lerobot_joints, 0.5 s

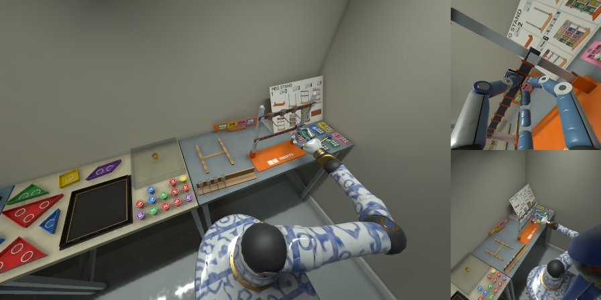R joints 112 93 71 85 33 33 54, 476 -493 144, 100 0 1, 1 4 -100, 23, tips 0 -23 146, 15 9 146, -16 8 147. Torso joints 535. Base. Head -22 48. Camera 13 121 738, 62 -25 -74, -38 -93 0
{"j1.pos": 111.6, "j2.pos": 92.6, "j3.pos": 71.1, "j4.pos": 84.6, "j5.pos": 33.0, "j6.pos": 32.7, "j7.pos": 53.7, "grip.pos": 16, "thumb_x.pos": 0.0, "thumb_y.pos": -22.5, "thumb_z.pos": 146.3, "index_x.pos": 15.5, "index_y.pos": 8.7, "index_z.pos": 146.3, "middle_x.pos": -16.0, "middle_y.pos": 8.5, "middle_z.pos": 146.6, "t1.pos": 535.5, "forward.pos": 0.0, "left.pos": 0.0, "turn_left.pos": 0.0, "pan.pos": -22.0, "tilt.pos": 48.1}

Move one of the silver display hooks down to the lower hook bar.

{"j1.pos": 111.8, "j2.pos": 92.0, "j3.pos": 71.3, "j4.pos": 85.2, "j5.pos": 33.3, "j6.pos": 32.3, "j7.pos": 53.9, "grip.pos": 10, "thumb_x.pos": 0.0, "thumb_y.pos": -18.9, "thumb_z.pos": 146.3, "index_x.pos": 11.8, "index_y.pos": 6.9, "index_z.pos": 146.4, "middle_x.pos": -11.2, "middle_y.pos": 6.3, "middle_z.pos": 146.8, "t1.pos": 535.5, "forward.pos": -0.1, "left.pos": 0.0, "turn_left.pos": 0.0, "pan.pos": -22.0, "tilt.pos": 48.1}
